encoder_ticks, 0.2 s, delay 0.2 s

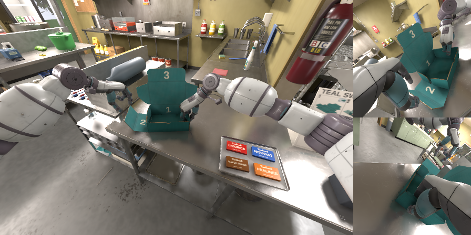R joints 94 38 -74 88 99 -67 -56, 750 -68 46, 10 -3 -99, -12 99 -4, 0, tips 22 49 153, 25 73 153, 9 56 75. L joints 68 56 -33 107 73 -66 3, 741 274 154, 7 -14 -99, -83 55 -14, 27, tips 22 -25 153, 22 -90 154, 9 -54 93. Torso joints 473. Base. Head 0 42. Camera 200 0 551, 74 0 -67, 0 -100 0
3114,2476,1209,3046,3172,1282,1409,0,22,49,153,25,73,153,9,56,75,2824,2682,1669,3261,2883,1293,2078,27,22,-25,153,22,-90,154,9,-54,93,473,0,0,2048,2049,2526

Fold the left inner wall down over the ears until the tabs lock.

3107,2471,1204,3033,3172,1282,1402,0,24,65,147,26,63,150,9,55,79,2784,2691,1703,3184,3081,1332,1766,27,22,-25,154,22,-91,154,8,-54,93,472,0,0,2048,2049,2526
